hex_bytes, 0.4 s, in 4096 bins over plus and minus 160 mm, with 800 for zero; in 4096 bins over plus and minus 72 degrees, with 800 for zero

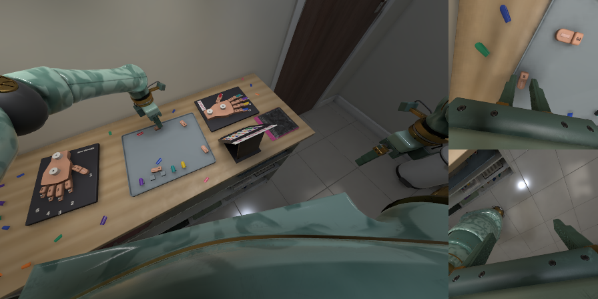R 477 416 206, 0 100 0, 98 0 21, 110. L -291 509 424, 0 100 0, 64 0 -77, 26. Base. Camera 548, 0 87 49, 100 0 0

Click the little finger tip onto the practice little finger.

8008008008008008000007FD8088748087F6811C42800800800
